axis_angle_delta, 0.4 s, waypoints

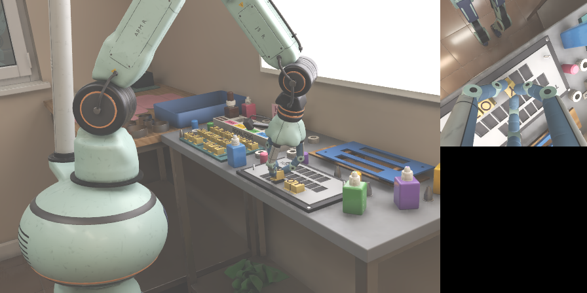R 328 -146 47, -4 33 -94, 89 44 12, 17, tips 0 -20 146, 8 5 141, -16 10 146. Base. Camera -303 -1029 471, 45 84 -31, 86 -50 -9

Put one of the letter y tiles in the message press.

position: 0.1 -0.2 -0.5; rotation: 0.77 0.40 -0.50 2.3; gripper: 0.1; thumb: 0.0 0.7 -0.3; index: 0.0 0.0 0.0; middle: 0.6 -1.0 -0.5
base: 0.0 0.0 0.0
